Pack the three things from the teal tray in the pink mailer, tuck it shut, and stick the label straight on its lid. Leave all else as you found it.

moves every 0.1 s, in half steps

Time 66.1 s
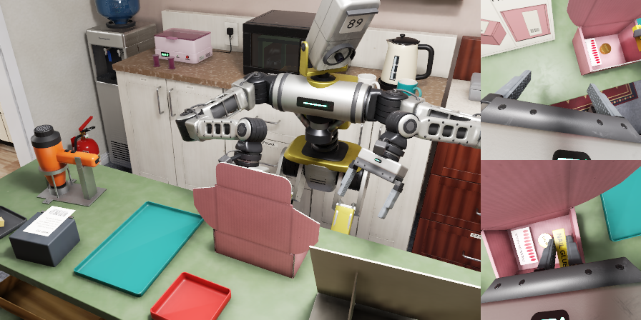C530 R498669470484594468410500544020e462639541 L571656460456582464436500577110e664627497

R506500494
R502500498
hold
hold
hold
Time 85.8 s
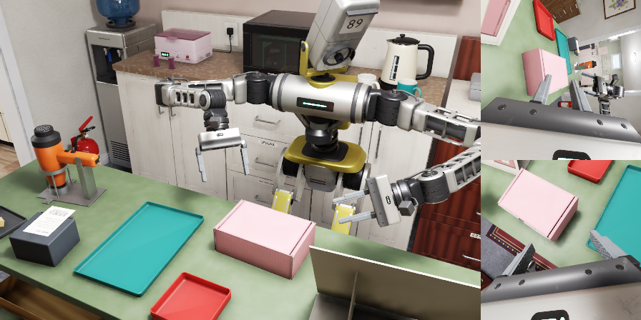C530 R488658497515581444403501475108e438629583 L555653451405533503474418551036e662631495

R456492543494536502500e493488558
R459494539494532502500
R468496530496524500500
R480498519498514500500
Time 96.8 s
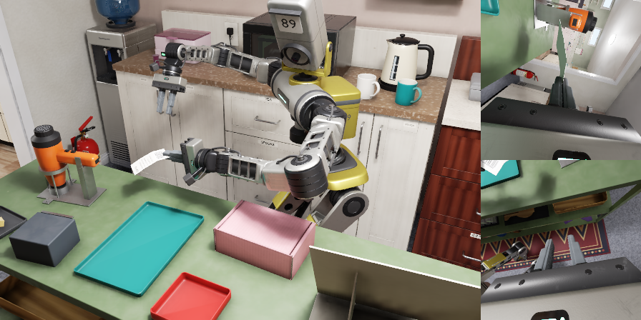C530 R429653596479587454409500541028e477627679 L441657528413512547489401506000e537629452

B498500504
B494500516
B488500532
R502500496 L502498496 B482499547
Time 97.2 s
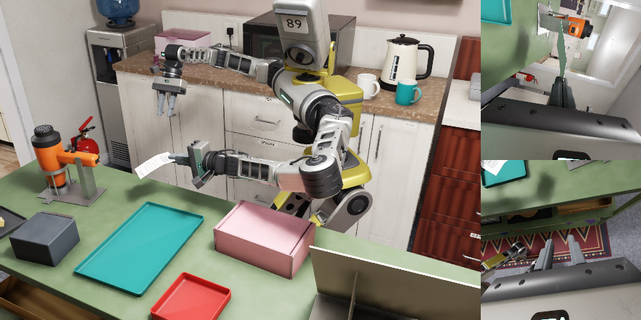C530 R431653588482587453406500535028e475627676 L448657522410512541489401505000e545629452

B477499558
B475498566
R500498500 L502500500 B474498569
B474498568
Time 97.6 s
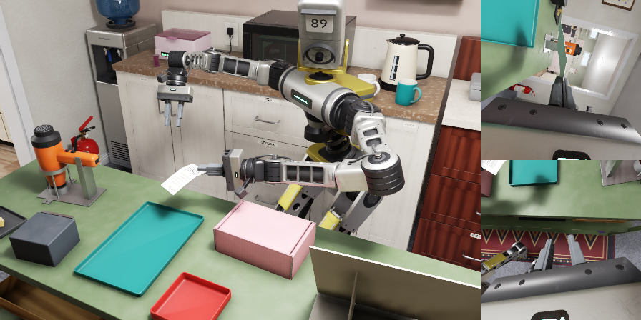C530 R443653567492587451401500516028e468627662 L472657504403512522488401503000e580629455

B477499561
R500500500 B481499551
B486500537
B492500521
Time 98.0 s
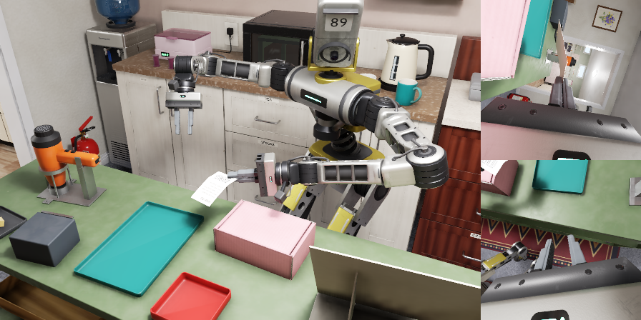C530 R453653553499587450400500502028e464627649 L491657495401512509488401501000e608629463

R498500502 L498500502 B498500511
L496502502 B500500516
B501500533
B500500550
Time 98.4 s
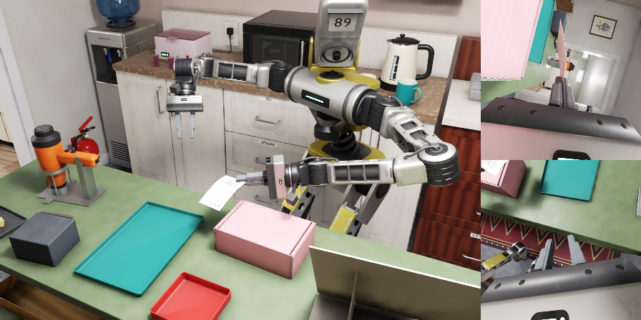C530 R456653544502586450400500495028e461627643 L498657490401512502488401501000e615629465

R502500498 L502500496 B500500558
R502500498 B500500556
B500500547
B499500532
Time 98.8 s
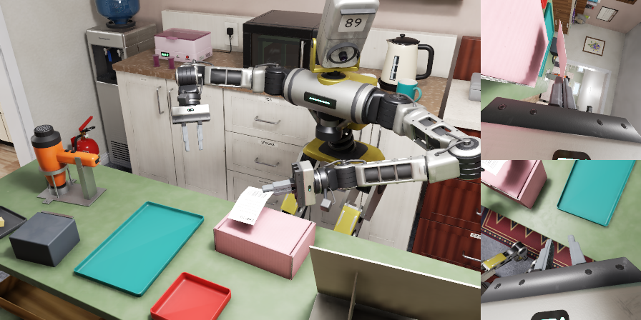C530 R465653525510587451402500479028e454627622 L515657478402512486488401499000e635629473

R498500502 L498500502
R498500504
L496500502
hold
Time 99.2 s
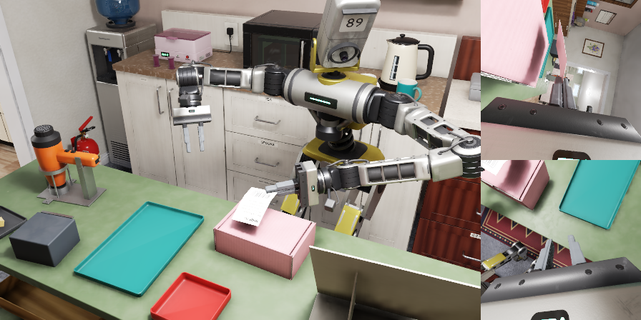C530 R465653525510587451402500478028e454627620 L515657478402512485488401499000e637629474

hold
hold
R500500498 L500502500
R507502489500504500500 L502510498
R514504475500508500500 L504518498500498500500
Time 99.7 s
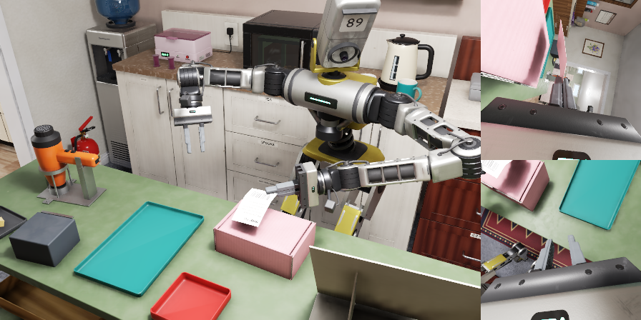C530 R466653523509587451402500480028e454627619 L516658478402512485488401499000e637630474

R528508450502514500500 L506526496
R540510429504520500500 L506528496500498500500
R551514416504524498500 L506532494
R553514410502526498500 L506530496500498500500
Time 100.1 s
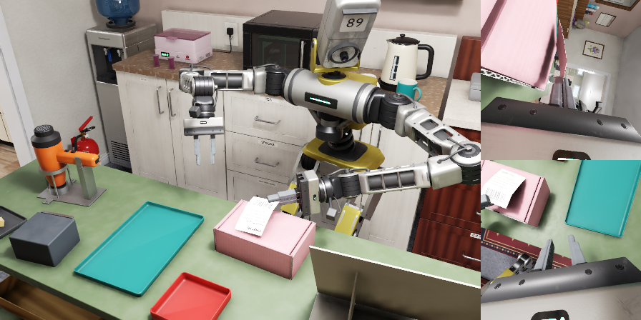C530 R475656508503588452400501495028e455625604 L517665477402512484488401498000e638634474

R554514406502528500500 L506528496
R554514404502528500500 L504522498500498500500
R554514406502528500500 L502512498
R553514408502528500500
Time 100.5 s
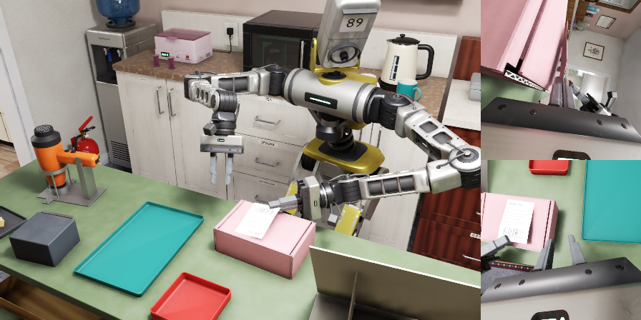C530 R487659487493589455401501516028e462623581 L518668476402512483488401498000e638637474

R555514408502528500500 L500500500
R556514406504526500500
R554514406504526500500
R553516408502528500500
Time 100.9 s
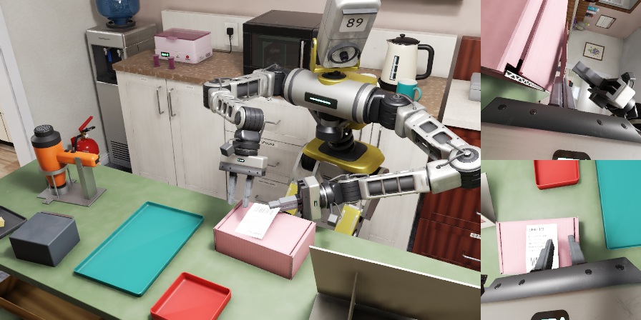C530 R499662467485590460407500536028e480622559 L518668476402512483488401498000e638637474

R546522421500524500500
R537530441500518500500
R519536465500510500500
R507538487500504500500
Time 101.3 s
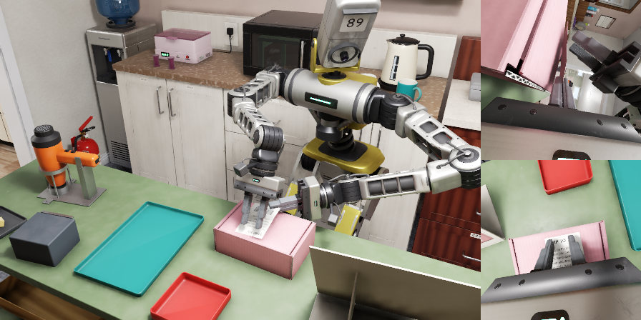C530 R505669456480591463411500546028e499624547 L518668476402512483488401498000e638637474

R500536498
R502528500
R500516500
hold
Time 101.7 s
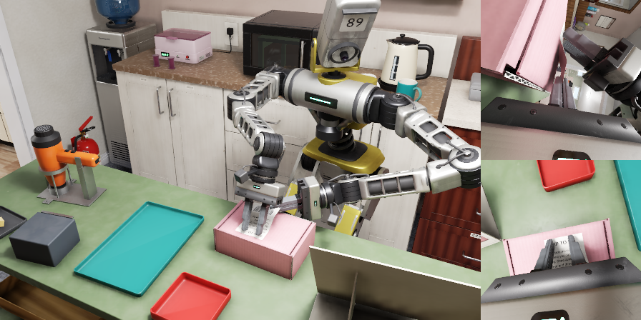C530 R506672456480590462411500546028e499627547 L518668476402512482488401498000e638637474

L500500502500500500500
hold
hold
L500498502500500500513
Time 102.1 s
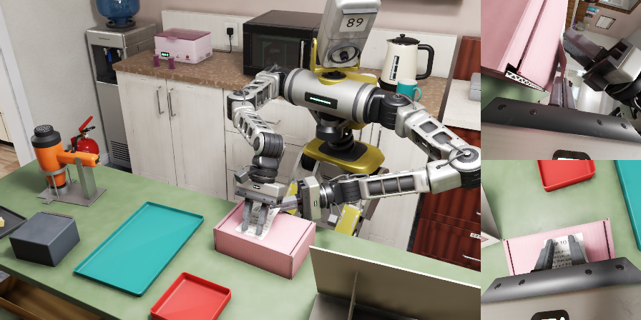C530 R506673456481590462411500546028e499627547 L518668476402512482488401498000e638637474

L502494502
L509490511
L521488516
L539482515500498500500
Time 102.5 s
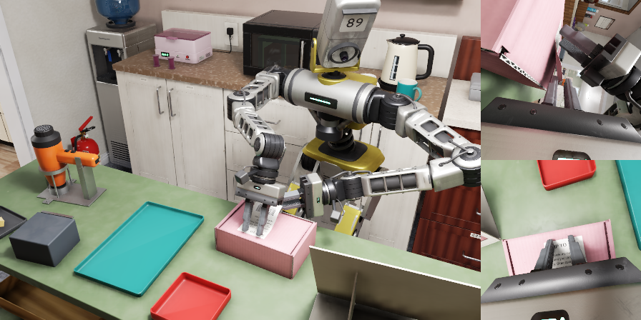C530 R506673456481591463411500546028e499627547 L520666478402512482488401498014e640636475

R496504500 L554474506500496500500
R498496502 L559474485500494500500
R502484506 L557476460500492500500
R514482525 L552476452500492500500
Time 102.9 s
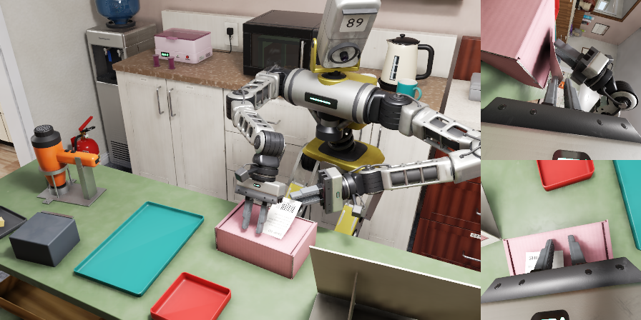C530 R506671457480591463411500547028e498626547 L533661473404512477488401497013e653634481

R523492544 L552476452500492500500
R519508540 L552478452500492500500
R510520523 L550480452500492500500
R505520510 L539484461500492500500
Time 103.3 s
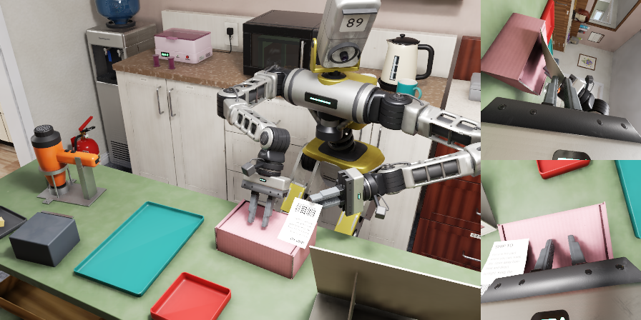C530 R510673464480591463411500547028e491626551 L544656463405512471488401496013e664633489

R502512504 L528486472500494500500
R502506500 L515492485
R502504500 L509498493
R502494502 L502500496
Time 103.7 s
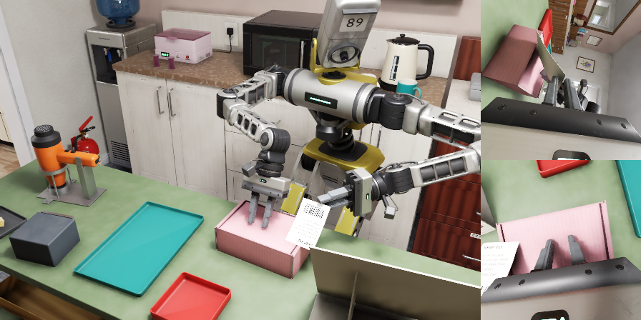C530 R510673464480590462412500547028e491626551 L547655460406512469488401496013e667632492

R505484508
R514482527
R523494544
R519508538e479494514
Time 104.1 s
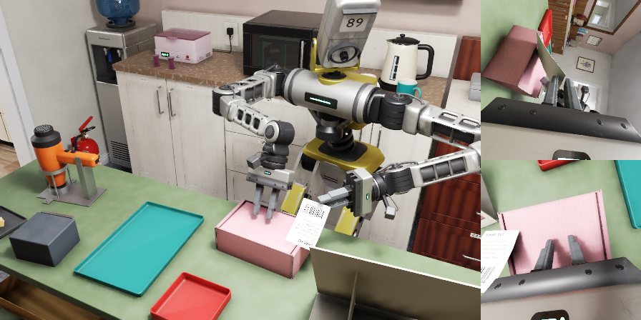C530 R513671471480591462411500546028e487625553 L547655460406512469488401496013e667632493

R512520523
R505518508
R502512502
R500506500
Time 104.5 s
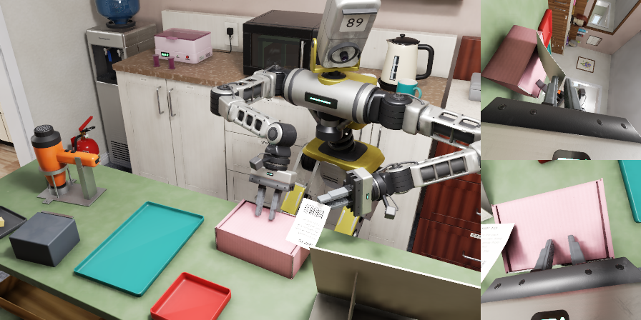C530 R514674473480590462411500547028e486625554 L547655460406512469488401496013e667632492

R500504500
R500494502
R502480504
R502466504
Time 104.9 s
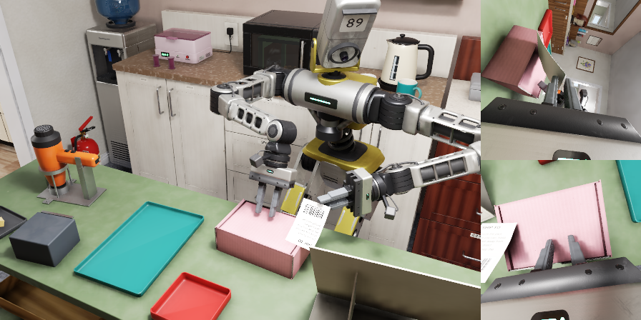C530 R515671473480591463411500546028e486624554 L547655460406512469488401496013e667632492

R502464504
R502474502
R500486500
R500496500
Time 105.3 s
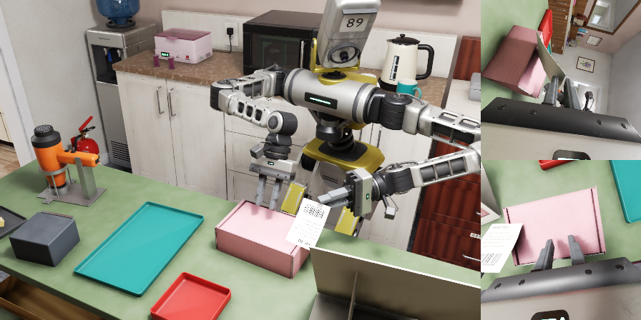C530 R515666474480591463411500546028e486621554 L547655460406512469488401496013e667632492

hold
hold
L500500500500500500497
L500500500500500500496
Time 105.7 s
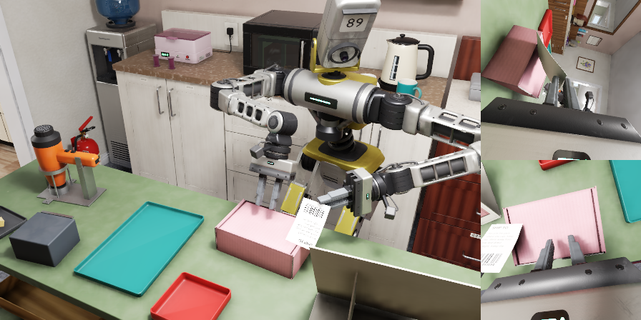C530 R515666474480591463411500546028e486621554 L547655460406512469488401496008e667632492

hold
L500500500500500500497
hold
hold
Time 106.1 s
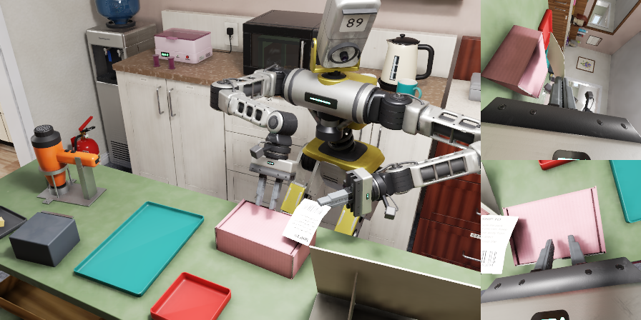C530 R515666474480591463411500546028e486621554 L547655460406512469488401496001e667632492

hold
hold
hold
hold
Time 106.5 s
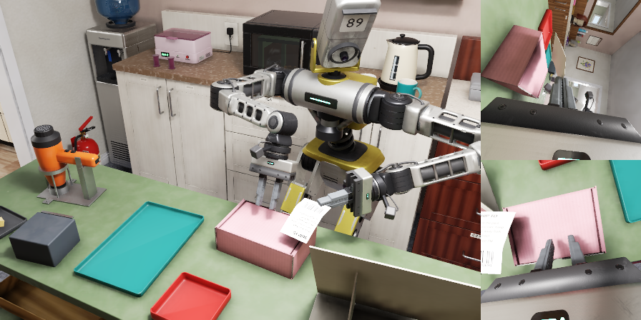C530 R515666474480591463411500546028e486621554 L547655460406512469488401496001e667632492

hold
hold
hold
hold
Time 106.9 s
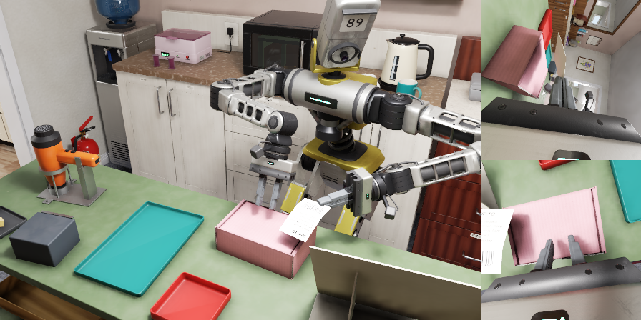C530 R515666474480591463411500546028e486621554 L547655460406512469488401496001e667632492

hold
hold
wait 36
R493496487
R484490471 L498500502
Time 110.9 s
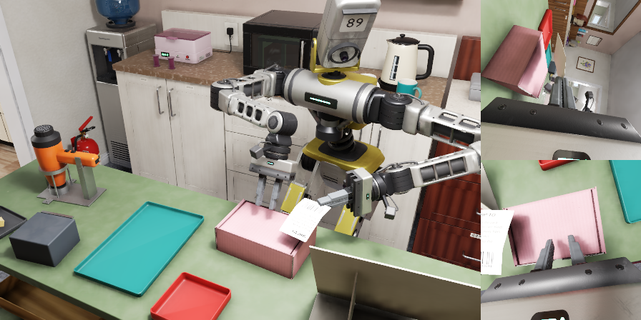C530 R514666473480591463411500546028e486621554 L547655460406512469488401496001e667632492

R474484448500502500500 L492502505500498500500
R465480431 L479504512502496502500
R467480435 L462510523502492502500
R476484452 L445514534504488502500e440496449
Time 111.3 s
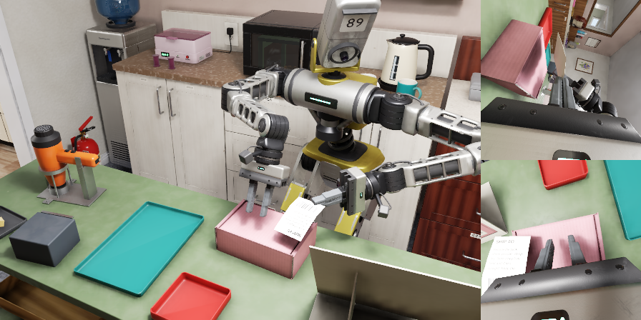C530 R508662460480591463412500547028e496620549 L542656463407511466490401495001e663633489

R486490473 L431516541504484500500e415494435
R493496485 L424518544506484502500e393502435
R496498494 L428520544506484502500e386506443
L437514539504486502500e391508457
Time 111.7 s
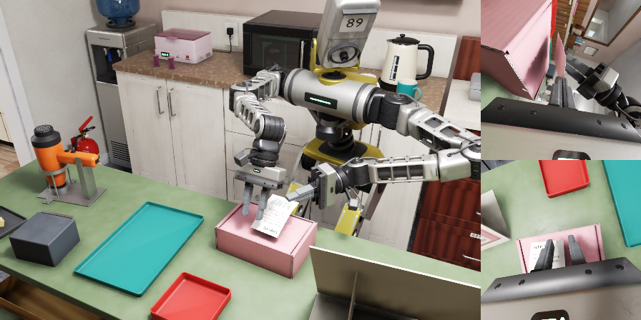C530 R506661456480591463412500547028e501620547 L527659472411511457492401490001e642632476

L453512530502490500500
L469508518502492500500
L483504511
L492500505
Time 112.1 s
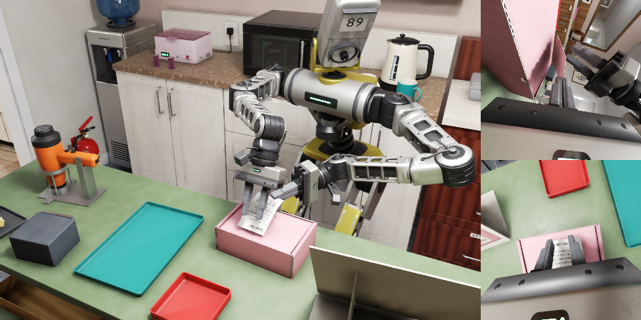C530 R506661456480591463412500547028e501620547 L519661477413512451493401488001e628634472

hold
hold
L500508500500498500500
R500502500 L500516500500496500500
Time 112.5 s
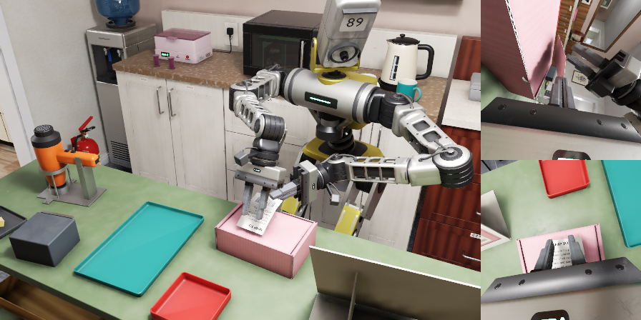C530 R506661456480591463412500547028e501620547 L519662477414512451493401488001e627635472

R500512500 L500522500500496500500
R500522500 L500524500500496502500
R500534502 L500526500
R502540502 L500522500500498500500
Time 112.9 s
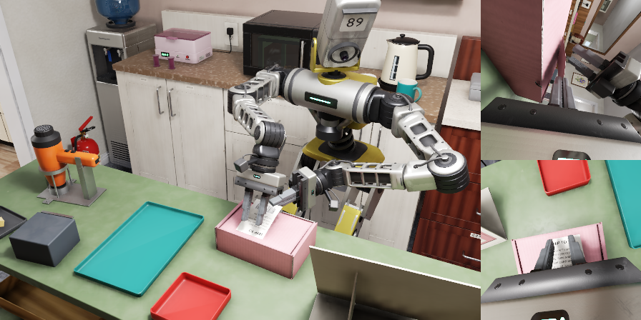C530 R506667457480591463412500547028e499622547 L519668477415511449494401488001e625639472

R502538500
R502532500 L500504500500498500500
R500524502
R500518502 L500500500
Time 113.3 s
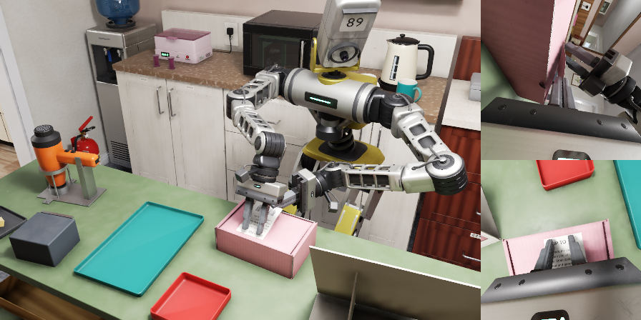C530 R506673457480591463412500547028e498626547 L519669477416511448494401488001e624640472

R500512500
hold
L500500500500500500497
hold
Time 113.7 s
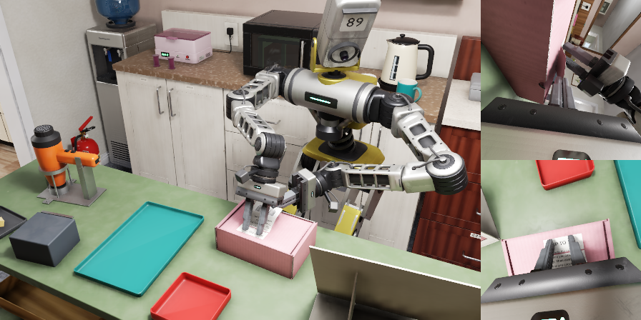C530 R506673457480591463412500547028e498626547 L519669477416512447494401488000e624640472

hold
hold
hold
L500500502500500500513
hold
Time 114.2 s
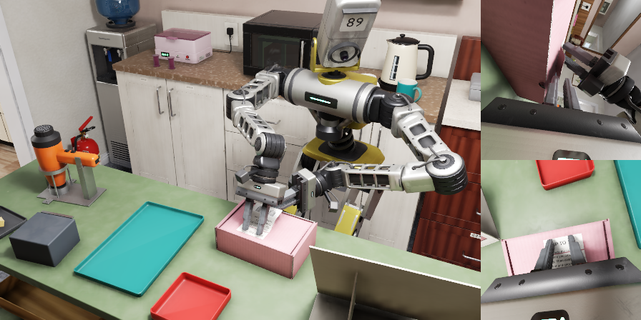C530 R506673457480591463412500547028e498626547 L519669477416512447494401488013e624640472

L500500500
hold
hold
hold
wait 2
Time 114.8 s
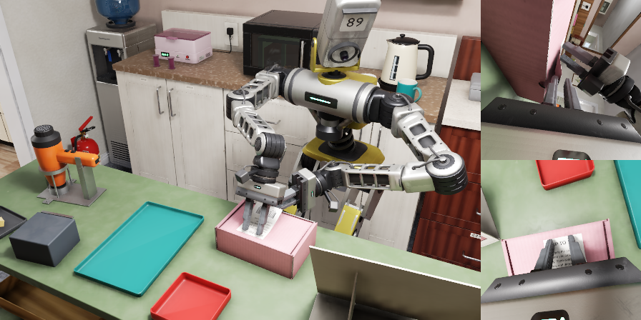C530 R506673457480590463412500547028e498626547 L519668477416512448494401488013e624640472

hold
L500502498
hold
hold
hold
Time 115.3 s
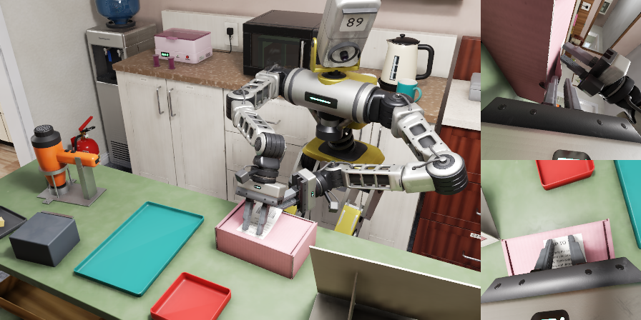C530 R506673457480590463412500547028e498626547 L519669477416512447494401488013e625640472

L500496498
L502492502
L513488513
L528484522e520492502
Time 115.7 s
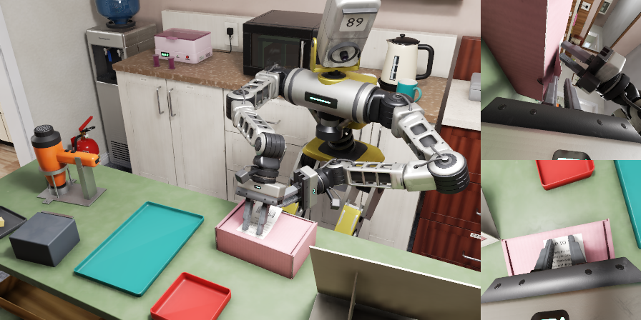C530 R506673457480591463412500547028e498626547 L521667479416512448494401488013e625639472

L548478506e552478506
R500504500 L560472479
R502494502 L563472459
R505484508 L560474451
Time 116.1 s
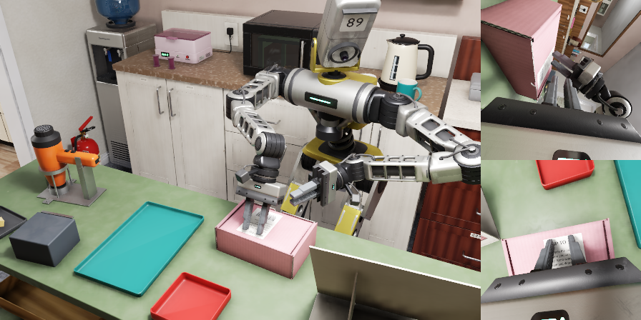C530 R506672457480591463412500547028e498626547 L533661474416512447494401488013e641635475

R514482527 L558474446
R523494542 L558474448
R519510538 L550478456
R512520523 L539484463
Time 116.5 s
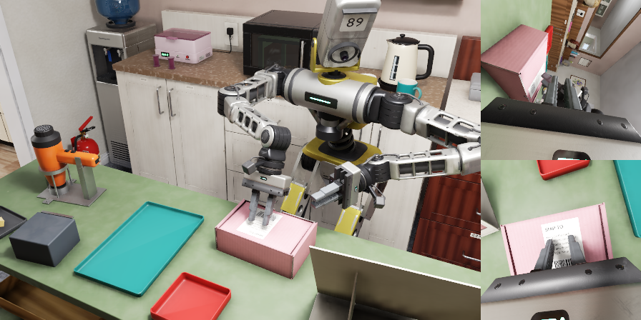C530 R510672464480591463412500547028e492624550 L545656464416512448494401488013e660632486

R505520510 L524490476
R502512502 L511494489
R500508500 L504498496
R500506500
